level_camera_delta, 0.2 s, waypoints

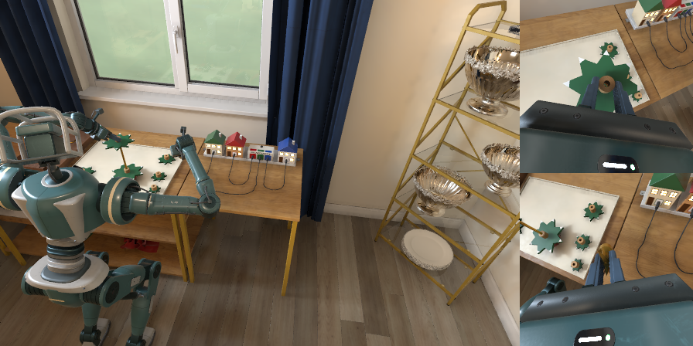R -344 918 1262, -26 75 61, 91 -1 40, 12. L -675 878 1327, 44 73 52, 76 0 -65, 27. Base. Camera 1147, 3 63 78, 100 -4 0

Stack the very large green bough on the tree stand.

R500500500500500500488 L501502500500500500491
